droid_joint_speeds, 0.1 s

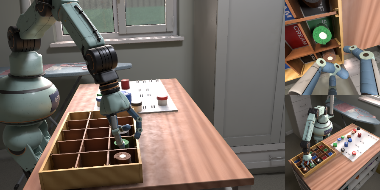R joints 53 59 64 11 40 -20, 426 -565 95, 20 -17 -96, 73 -62 26, 57, tips 0 28 102, 35 20 147, -35 20 147. Torso joints 314. Base. Camera 441 -1333 475, 6 95 -30, 100 -8 -4

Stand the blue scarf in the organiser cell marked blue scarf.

[-0.27, -0.24, 0.44, 0.18, -0.16, -0.59, 0.59, 0.000, 0.000, 0.000, 0.000, 0.000, 0.000, 0.000, 0.000, 0.000, 0.000, 0.000, 0.000, 0.00]
